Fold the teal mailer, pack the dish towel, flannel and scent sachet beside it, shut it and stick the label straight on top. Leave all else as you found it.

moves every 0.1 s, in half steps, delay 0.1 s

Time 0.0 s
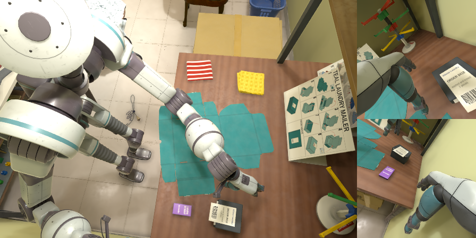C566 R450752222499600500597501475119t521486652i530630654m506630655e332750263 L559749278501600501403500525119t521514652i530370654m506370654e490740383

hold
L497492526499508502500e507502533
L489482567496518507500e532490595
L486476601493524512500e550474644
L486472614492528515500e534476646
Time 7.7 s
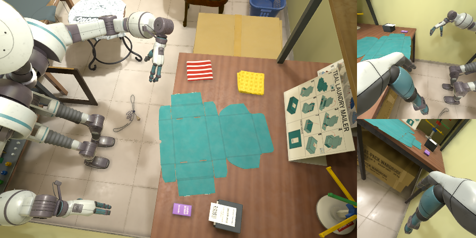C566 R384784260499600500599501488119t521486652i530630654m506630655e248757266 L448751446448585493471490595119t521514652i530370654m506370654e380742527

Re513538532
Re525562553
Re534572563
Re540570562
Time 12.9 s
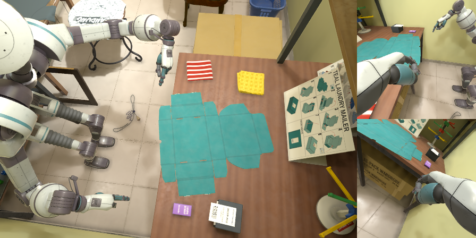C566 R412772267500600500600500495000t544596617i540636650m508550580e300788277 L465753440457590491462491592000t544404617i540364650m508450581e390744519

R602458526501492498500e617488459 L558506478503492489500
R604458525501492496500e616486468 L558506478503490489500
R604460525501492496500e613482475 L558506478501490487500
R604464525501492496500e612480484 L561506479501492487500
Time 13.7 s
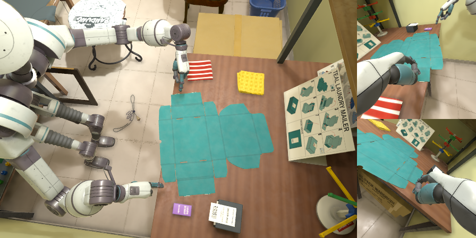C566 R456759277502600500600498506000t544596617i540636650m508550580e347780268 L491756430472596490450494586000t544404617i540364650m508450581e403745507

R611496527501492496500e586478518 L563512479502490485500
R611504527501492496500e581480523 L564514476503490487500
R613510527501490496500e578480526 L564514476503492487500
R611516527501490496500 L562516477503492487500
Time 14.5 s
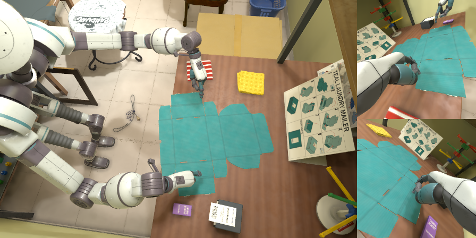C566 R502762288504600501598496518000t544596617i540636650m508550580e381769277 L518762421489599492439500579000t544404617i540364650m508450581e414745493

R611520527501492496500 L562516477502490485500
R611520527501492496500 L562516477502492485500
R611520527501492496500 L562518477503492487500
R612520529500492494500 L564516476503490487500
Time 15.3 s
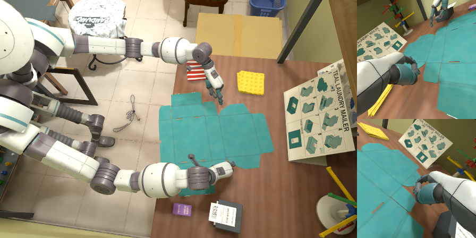C566 R540768298505600501596494528000t544596617i540636650m508550580e406751290 L540767413503600494431506572000t544404617i540364650m508450581e422744480

L498500501501500498500
hold
L500502500
hold
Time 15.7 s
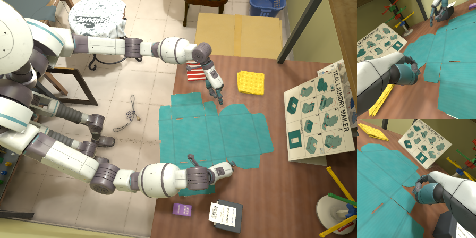C566 R540768298507600502596493528000t544596617i540636650m508550580e406752290 L540767413504600495431507572000t544404617i540364650m508450581e422745480

hold
R498530499 L500530500
R498560499500498500500 L501558502
R499566498 L501564502
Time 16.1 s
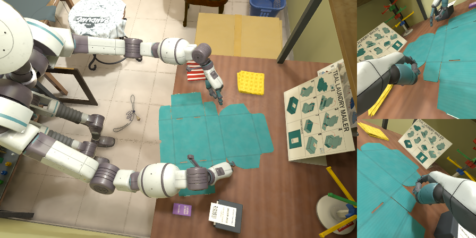C566 R539774297507600502596493528000t544596617i540636650m508550580e404754290 L540773413504600495431507572000t544404617i540364650m508450580e421747480

R502542499 L502542499
R500526500 L499528498
R498522501 L498520499
R498514501 L500512500
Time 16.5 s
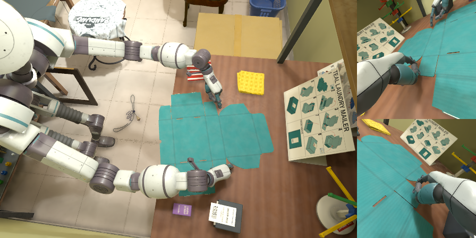C566 R539781297507600502596493529000t544596617i540636650m508550580e403756291 L540779413505600495431507572000t544404617i540363650m508450580e419749479

hold
Li501500500
L500508500
R501504502 L499508496
R495504512501494502500 L495506483502502501500i500501500
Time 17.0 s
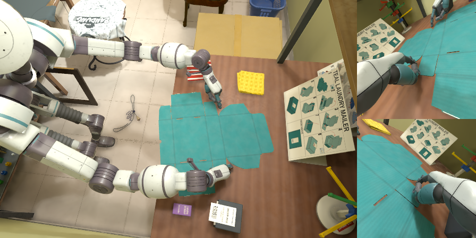C566 R539781297508600502596492528000t544596617i540636649m508550580e402756291 L540780413505600494431508572000t544404617i540362649m508450580e419750479

R487504522501490502500 L492506469502506501500
R477504523499484502500 L488508464502508501500i501502500
R469504517499482502500i501499501 L484506471502510501500
R457504501499476502500 L477506485502512501500
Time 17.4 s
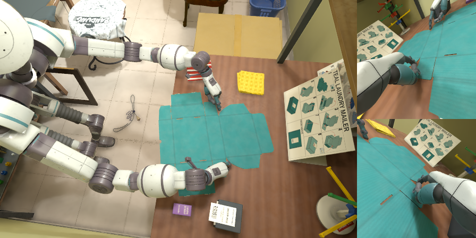C566 R536781301507600503593492536000t544596617i539638649m508550580e400758290 L539780408506600494434508575000t544404617i539363649m508450580e419751477

R445504490501474502500i502496501e471518477 L475506499502514501500
R438504486501472502500 L472506504501516502500i502502501
R439504488501470502500 L471504502501518504500i503503501
R441504487499470502500i502495502 L471504502503516503500
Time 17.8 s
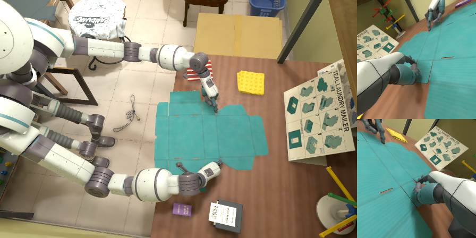C566 R525781299507600504586492551000t544596617i540638649m508550580e393763285 L534780408505600493441509580000t544404617i539362649m508450580e417751480

R441504489499472502500 L471504500502512501500i503504502
R446504492499480504500 L473506499502508501500
R455504496i502494502 L478504502
R475498486 L491498513
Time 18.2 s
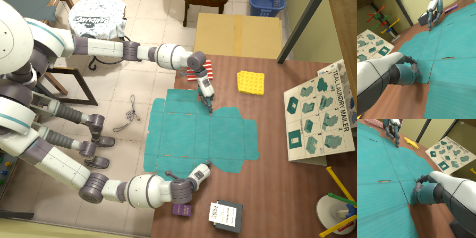C566 R515781298507600505577492563000t544596617i540638649m508550580e388765280 L529780408505600493446508584000t544404617i540363649m508450580e416752482

R495488474501500502500i501494502 L504488524502498501500i501505502e504484515
R507466467501502502500 L514466529
R509448471499504502500i499499501 L516448527501496502500i499502500
R505458480i499503499 L509460518i499498499
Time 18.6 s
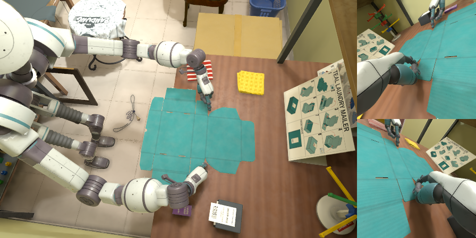C566 R513777292506600505577492563000t544596617i542632651m508550580e388762277 L529775412504600494445507583000t544404617i542367651m508450580e416749485

R500484494 L502484508i499497499
R500500500500500500500i499503499
hold
hold
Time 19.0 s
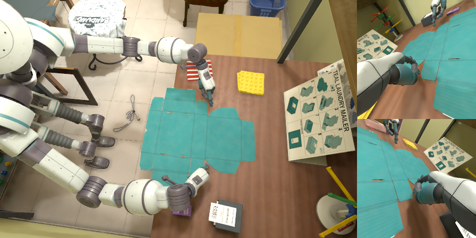C566 R513773291505600504578493562000t544596617i540636650m508550580e389761276 L530772414504600494444507583000t544404617i541364650m508450580e417748485

hold
Li492486494
Li494483492
Li496484491
Li500489493
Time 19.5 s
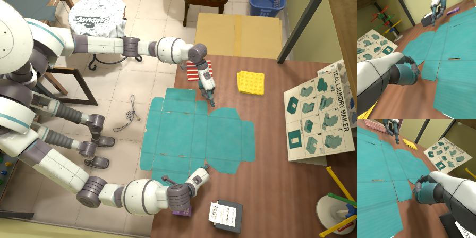C566 R513773291505600504578493562000t544596617i540637650m508550580e389761276 L530772414504600494444507583000t544404617i535352645m508450580e417748485

Li501489492
Li501490492
Li501492493
Li501492492
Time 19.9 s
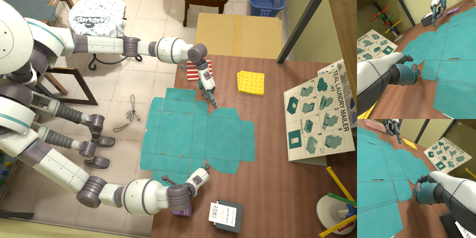C566 R513773291505600504578493562000t544596617i540637650m508550580e389761276 L530772414504600494444507583000t544404617i536336633m508450580e417748485

Li501493493
hold
hold
R465500524499500502500 L499506513498508499500
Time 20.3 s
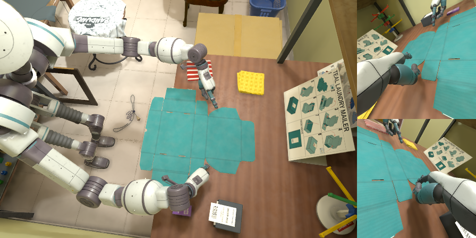C566 R513773291505600504578493562000t544596617i540637650m508550580e389761276 L530772414504600494444507583000t544404617i537328626m508450580e417748485

R430498548495500505500 L501510525496518499500
R412498564494500508500e450546506 L498514532496522499500
R412496564494500508500 L498512532495522497500
R412500564494500510500 L498516532496522499500
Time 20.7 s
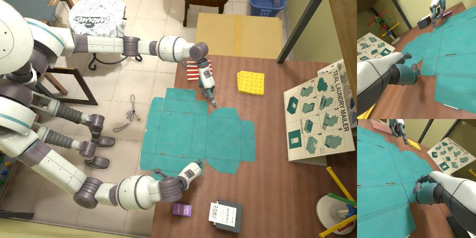C566 R500772300502600501578497562000t544596617i540637650m508550580e380769276 L530774418504600491455510589000t544404617i537328625m508450580e417747487

R413498561494500510500 L500514531496522499500
R414498563494500510500 L500512529496522499500
R414498563494500510500 L500514529496522499500
R414498563494502510500e468526513 L500514531496522499500
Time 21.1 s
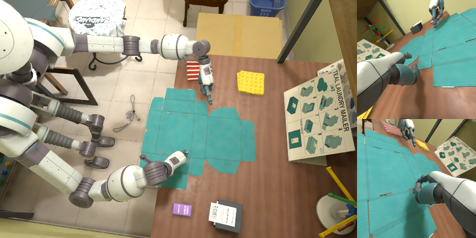C566 R482772312497600496579505562000t544596617i540637650m508550580e371775277 L529777425503599487470513594000t544404617i537328625m508450580e418746486

R413498561496502509500e469526517 L500514531496522499500
R411498562496500509500e471524516 L500514529496522499500
R412498564494500510500e475508490 L498514530496522499500
R414498563494500510500e479482452 L498514530496520499500
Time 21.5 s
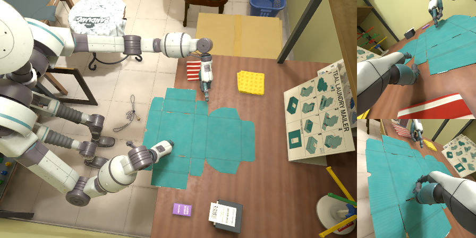C566 R464771325492599493579511561000t544596617i540637650m508550580e364780278 L529780431502598483485517597000t544404617i537328625m508450580e420744485

R413498561494500510500e483470438 L500514531498520499500
R413498561495500512500e491464436 L500514529498522499500
R416502558497500511500e498458438 L499514527498522499500
R446514538e494472456 L501508518498514501500
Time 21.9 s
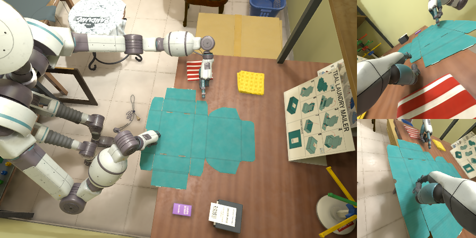C566 R446771337486598488578519560000t544596617i540637650m508550580e362772265 L529783437500598479501521598000t544404617i537328625m508450580e424740482

R479526514
R499536502
R502536499
R500538500
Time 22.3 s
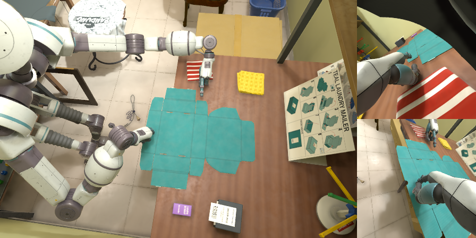C566 R441776340484598488577520560000t544596617i540636650m508550580e359772263 L529783438499598479505521598000t544404617i537328625m508450580e425739482

R500538500 L499502498
R500526500i500499500 L497502476
L495502452
L493500438
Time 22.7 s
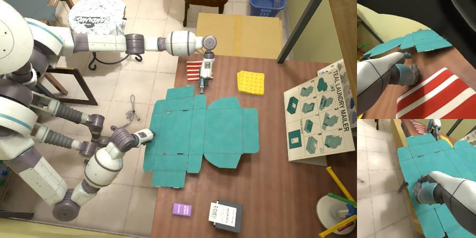C566 R441782341484598488578520560000t544596617i540637649m508550580e356774263 L528783435499598479505521598000t544404617i537328625m508450580e425740480

R499496498 L492500442
R500476500 L496500462
R504454499
R520442497i500499500
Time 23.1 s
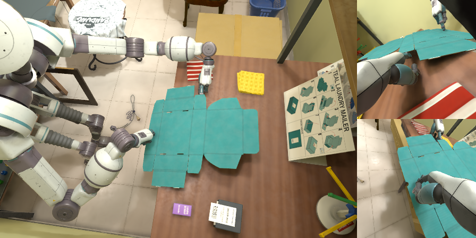C566 R441779340484598488577520560000t544596617i540636650m508550580e358772263 L527783425499598480505520598000t544404617i537328626m508450580e425742478

R540444493
R572462489
R597478484i500501500 Li499500499
R613486481 L500500500
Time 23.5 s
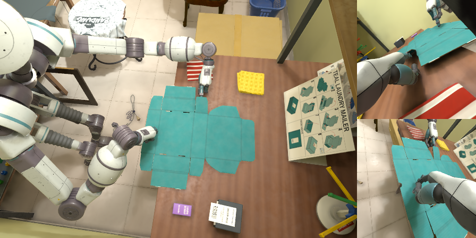C566 R451769339484598488577520560000t544596617i540635650m508550580e371767265 L527783425499598479505521598000t544404617i537328626m508450580e425742478

R611492480 Li499499499
R585510485 Li500499499
R555534489 Li501501502
R526548495 Li502503503
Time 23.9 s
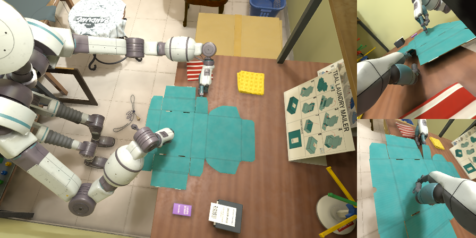C566 R471769335482598488577521560000t544596617i540636649m508550580e380764269 L527784425499598479505521598000t544404617i536328625m508450580e424742478

R508550500 Li502503504
R498534501 Li501500501
Li500497497
Li499495494
